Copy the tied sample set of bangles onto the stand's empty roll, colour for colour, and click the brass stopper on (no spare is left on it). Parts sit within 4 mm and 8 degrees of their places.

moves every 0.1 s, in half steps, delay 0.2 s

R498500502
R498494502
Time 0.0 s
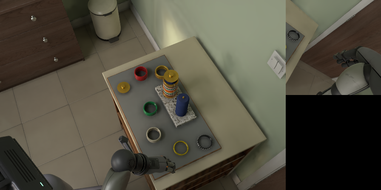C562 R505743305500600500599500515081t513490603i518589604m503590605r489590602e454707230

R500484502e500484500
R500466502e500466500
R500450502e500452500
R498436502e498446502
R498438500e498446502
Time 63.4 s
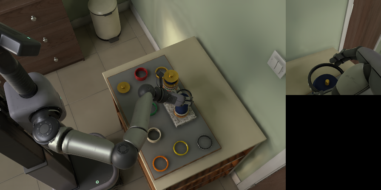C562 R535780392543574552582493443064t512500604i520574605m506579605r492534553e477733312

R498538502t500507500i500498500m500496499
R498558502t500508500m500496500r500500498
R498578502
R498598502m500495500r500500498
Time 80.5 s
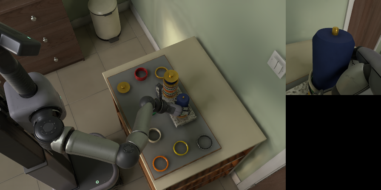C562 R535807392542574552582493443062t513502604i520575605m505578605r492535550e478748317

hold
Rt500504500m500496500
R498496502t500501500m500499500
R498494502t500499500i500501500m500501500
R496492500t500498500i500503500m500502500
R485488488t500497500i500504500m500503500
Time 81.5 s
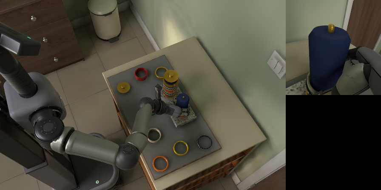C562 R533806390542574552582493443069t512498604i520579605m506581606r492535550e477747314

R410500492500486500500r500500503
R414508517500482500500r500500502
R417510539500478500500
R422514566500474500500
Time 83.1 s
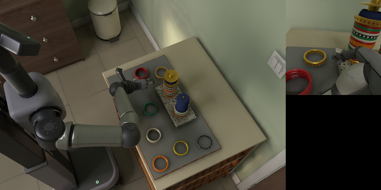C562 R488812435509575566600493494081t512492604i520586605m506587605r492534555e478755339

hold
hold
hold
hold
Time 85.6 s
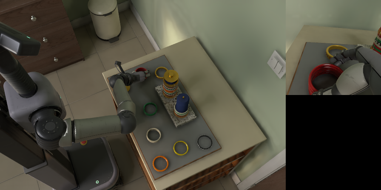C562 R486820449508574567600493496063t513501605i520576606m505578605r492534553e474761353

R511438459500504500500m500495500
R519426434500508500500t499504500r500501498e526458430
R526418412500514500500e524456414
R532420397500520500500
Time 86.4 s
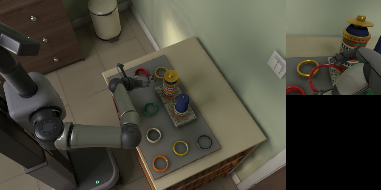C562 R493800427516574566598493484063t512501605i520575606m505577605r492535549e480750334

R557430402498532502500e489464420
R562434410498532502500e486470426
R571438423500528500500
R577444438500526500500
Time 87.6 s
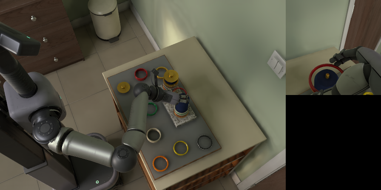C562 R532778393541575552583493445063t512501605i520575606m505577605r492535549e477736311

hold
hold
hold
hold
hold
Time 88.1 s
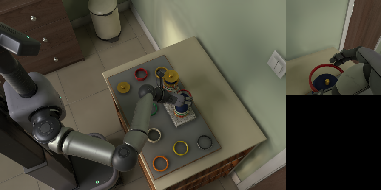C562 R536780392542575552582494444063t512501605i520575606m505577605r492535549e477737311

R496498504
hold
hold
R498498502
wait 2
R500508500
R500520500
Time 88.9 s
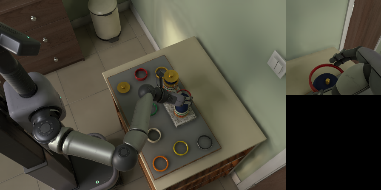C562 R535780392542575552582494444063t512501605i520575606m505577605r492535549e477737312

R500528502t501505500
R498534502e500524502
R498548502
R498564502
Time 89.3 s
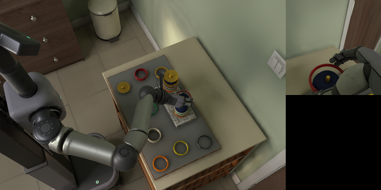C562 R536783392542574552582493444063t513501605i520575606m505577605r492535549e477738312

R498580502
R498590502
R498584502
R498568500
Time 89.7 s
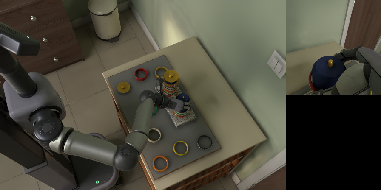C562 R536795392542575552582493443063t513501604i520575606m505577605r492535549e477743313

R496542500
hold
hold
R498500502t499505501
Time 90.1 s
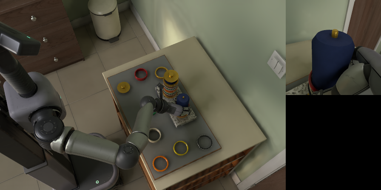C562 R536806392542575552582494444063t513501604i520575606m505577605r492535549e478748316

hold
hold
R498496502t500503500m500497500
Rt501500500m500499500
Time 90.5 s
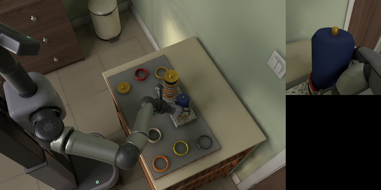C562 R536806392542575552582494443063t513501605i520575606m505577605r492535549e478748316

R498494502t500498500i500502500m500502500
R496492498t500497500i500503500m500503500
R486486484t500496500i500505500m500504500
R472482465t500493499i500509500m500508500r500500502
R456484439500506500500t500493499i500509500m500508500r500499504
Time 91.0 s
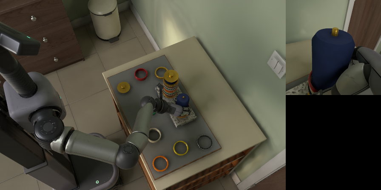C562 R536806392542575552582494444066t513499605i520576606m506579605r492535549e478748316

R447490420500514500500i500507499r500499504e472498426
R440504403500526500500i500503499m500503500r500499504
R437516392500536500500
R440524391500544500500
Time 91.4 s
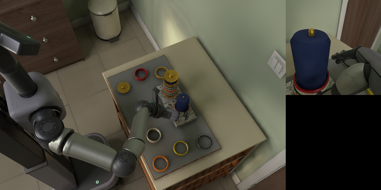C562 R530803383543574551581494441081t513491604i520586605m506587605r492534553e475746307

R441528393500546498500
R443530395498548498500
R443530395498548500500
R443530393500548500500
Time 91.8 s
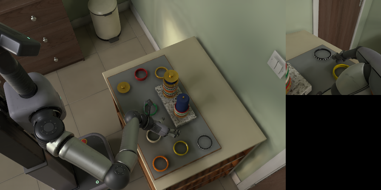C562 R520807365554574540565494424081t513491604i520586605m506588606r492533555e470748297

R442532387500546500500
R446536387500538500500
R452538392498528500500
R467536416498516500500
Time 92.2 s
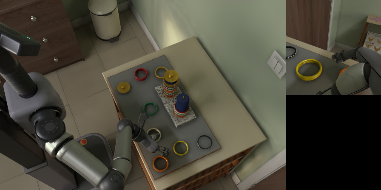C562 R511812346563574524542494409081t513491604i520586605m506588606r492533555e465750291

R480532441
R493520469
hold
hold
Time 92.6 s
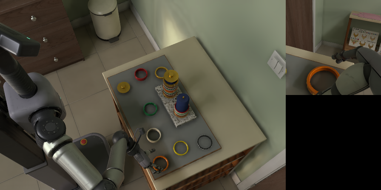C562 R505818330565574516530493405081t513491604i520586605m506588606r492533555e459749285

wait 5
R502500502
hold
hold
hold
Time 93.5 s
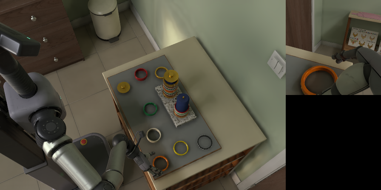C562 R505820328565574515530493405081t513491604i520586605m506588606r492533555e458749284

R498498502
hold
R502502502
R509512505
R515520506e507514511
R519524506
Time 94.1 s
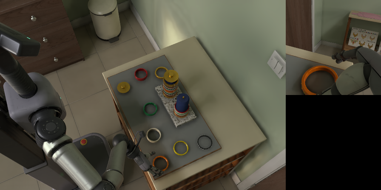C562 R505820328565574515530493405081t513491604i520586605m506588606r492533555e458749284

R515520506
R509512505
hold
hold
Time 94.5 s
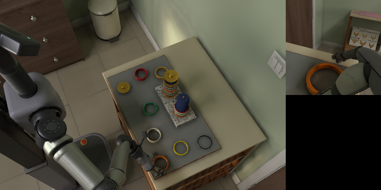C562 R508824329565574515530493405081t513491604i520586605m506588606r492533555e460752286

hold
Rt499507501i500497500m500497500
Rt499508501i500491500m500489500
hold
Rt500504500m500496500
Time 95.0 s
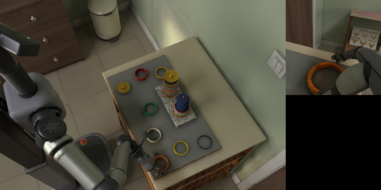C562 R508824329565574515530493405079t513494604i520584606m506587606r492533555e460752287

Rt500503500m500497500
Ri500502500m500499500
Rt500507501i500500501m500495500r500501498
Rt500507501r500500497
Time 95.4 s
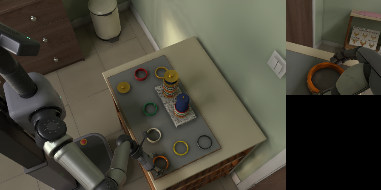C562 R508824329565574515530493405067t513499605i520577605m506580606r492533555e460752287

Rt500508501i500497501m500494500
Ri500497500m500493500r500500498
R500494502r500500498
R501478508r500500498
R506458517r500500498
R514434538500496500500
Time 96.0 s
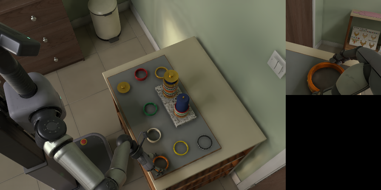C562 R508824329565574515530493405064t513501605i520575606m506580606r492534552e460752287

R522416557500490500500r500500498
R530406578500482500500
R534404588500474500500
R538406595500468500500r500501499
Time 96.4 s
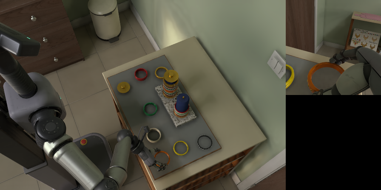C562 R511815334565574517532493406064t513501605i520575606m506580606r492534550e461749287

R539408599500462500500
R539410601500460500500e522476523
R541412601500458500500e521478525
R543414603500458500500r500501499e523476527
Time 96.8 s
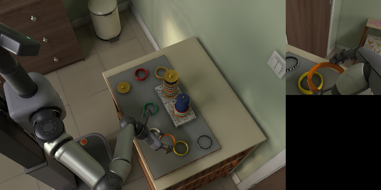C562 R517799349561575527548493412064t513501605i520575606m506580606r492534548e465745290

R543416603500460500500e526476535
R545420606500462500500
R545430606500466500500
R543452599502472498500
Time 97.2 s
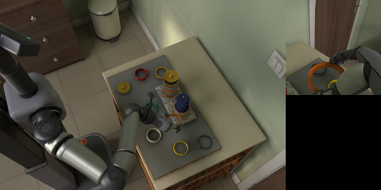C562 R524785367552575541567493426064t513501605i520575606m506580606r492535547e469741295

R540476591502478498500
R536502576500484498500
R529516562500490500500
R518518538
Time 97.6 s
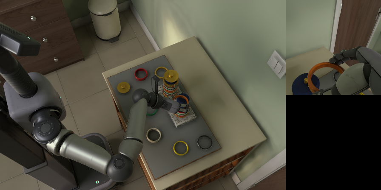C562 R531776384544575550579493439064t513501605i520575606m506580606r492536547e474738305

hold
hold
hold
hold
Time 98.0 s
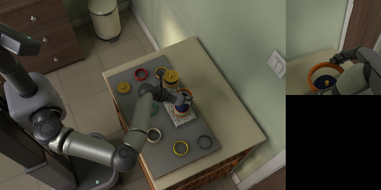C562 R535779392542575552582494443064t513501605i520575606m506580606r492536547e477738311

hold
hold
Rt499506501r500501500
hold
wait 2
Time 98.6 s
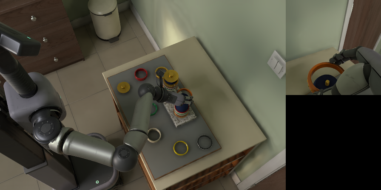C562 R535779392542575552582494443064t513501605i520575606m506580606r492536547e477738311

R496508502
R494518501
R496528502
R496532502
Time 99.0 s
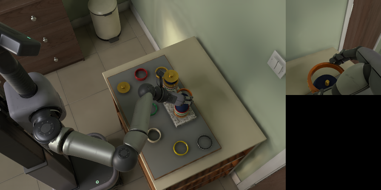C562 R535779392542575552582494443064t512501605i520575606m506579606r492537547e477738311

R498544502e500522502
R498558502e500530504
R498576500e499540508
R498586502
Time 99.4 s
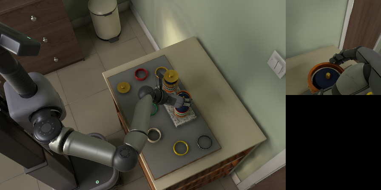C562 R535785392542575552582494443064t512501605i520575606m506579606r492537547e477741312

R498580502
R496564502
R498538500
hold
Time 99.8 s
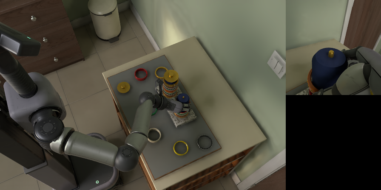C562 R535798392542575552582494443064t512501605i520575606m506579606r492537547e477747314

R498504502
hold
hold
hold
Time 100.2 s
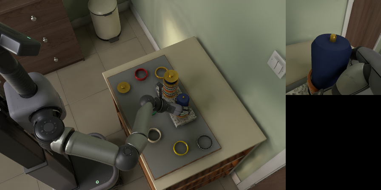C562 R535803392542575552582494443064t512501605i520575606m506579606r492537547e477749315

R498496502t500503500m500497500
Rt500499500m500499500
R498494502t500498500i500502500m500502500
R496492500t500497500i500503500m500503500
R485488488t500497500i500505500m500504500
R469484474t500497500i500506500m500505500r500500501
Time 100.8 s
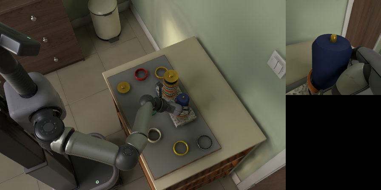C562 R535803392542575552582494443067t512498605i520576606m506581606r492537547e477749315

R448484464500496500500t500497500i500507500r500499504
R432486464500494500500t500498499i500506499r500497505
R418496477500490500500t500498499r500498506
R412508494500486500500t500498499r500499505
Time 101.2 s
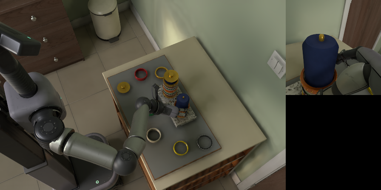C562 R529801388541575552582494444077t512495605i520584606m506586606r492536549e476748310

R411516518500482500500r500500503e491516487
R415520543500478500500t500499500i500501500r500500502e499522506
R418520569500472500500
R424522588500468500500
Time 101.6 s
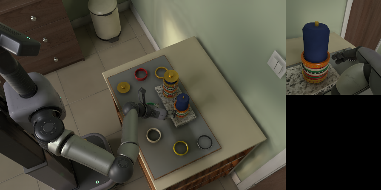C562 R515802387537574555587493450080t512493604i520586605m506586606r492534555e473748304

R430522603500466500500
R437522612500466498500
R441520616500464498500e517522580
R445522619500466500500e513524584
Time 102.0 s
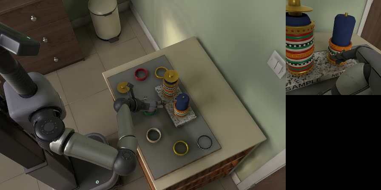C562 R502806402527574561594493467081t512493604i520587605m506586606r492534555e476751311

R449522619500468500500e508524587
R450522621500470500500e504522595
R454524622500476500500e497524598
R459526616500482500500e489526599
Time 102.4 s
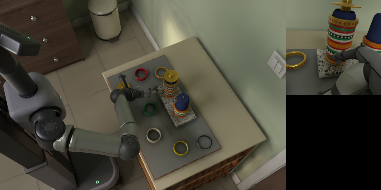C562 R493810422515574565599493486081t512493604i520587605m506586606r492534555e478755326

R467528597500488500500e484526587
R476524574
R487516543
hold
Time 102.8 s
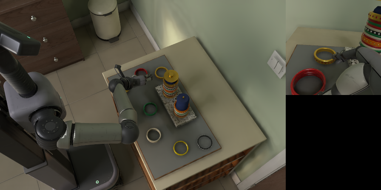C562 R486815441508575566600493496081t512493604i520587605m506586606r492534555e477759342

R497502506
hold
hold
R499508508
R498518516
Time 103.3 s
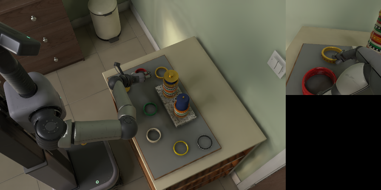C562 R485816444507574566600493497081t512493604i520587605m506586606r492534555e476761348

R498524520
R500524522502502500500
R500518514
hold
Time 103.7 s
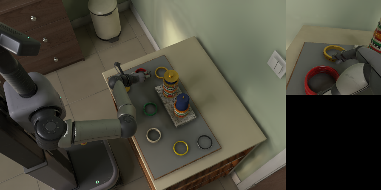C562 R485819446507574566600493497081t512493604i520587605m506586606r492534555e475762350

hold
hold
Rt501506500i500497500m500497499
Ri500489500m500490499
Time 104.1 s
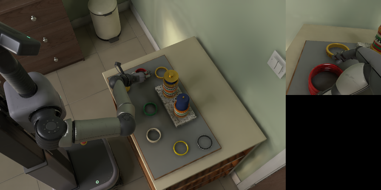C562 R486821448508574567600493496081t512493604i520587605m506586606r492534555e473764352

Rt500506500
Rt500505500i500497499m500495500
Ri500501500
Rt500508501i500499501m500497501r500500499
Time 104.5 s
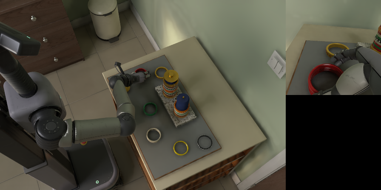C562 R486821448508574567600493496066t513499604i520576605m506578605r492534555e473764352

Rt500507501m500496500r500500497
R498498502m500495500
R498494500m500494500
R501478492r500500498
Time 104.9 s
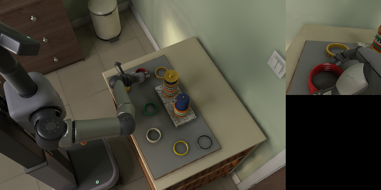C562 R486821448508574567600493496063t513502605i520576606m506579605r492534554e473764352

R506458481r500500498
R513436457500504500500
R521424434498508500500e525460434
R528416415498514500500r500501499
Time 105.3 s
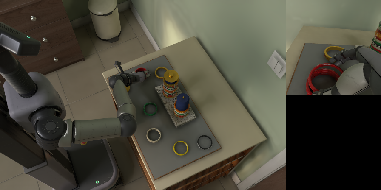C562 R486817446508574567600493496063t513502605i520576606m506578605r492534551e475762350

R531416401500520500500
R534418393500526500500
R536422391500528500500
R540426392498530500500e500462411
